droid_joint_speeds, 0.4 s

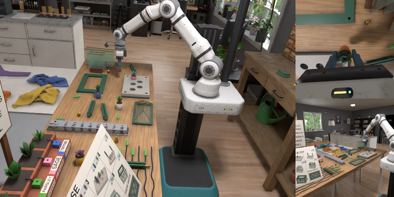R joints 117 41 87 0 51 -31, -220 -538 96, 0 0 -100, -100 -7 1, 43. Torso joints 534. Base. Camera 1294 -432 733, -86 6 -50, 3 100 8

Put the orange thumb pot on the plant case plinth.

[-0.20, -0.33, 0.54, 0.00, -0.21, 0.27, 0.74, 0.000, 0.000, 0.000, 0.000]
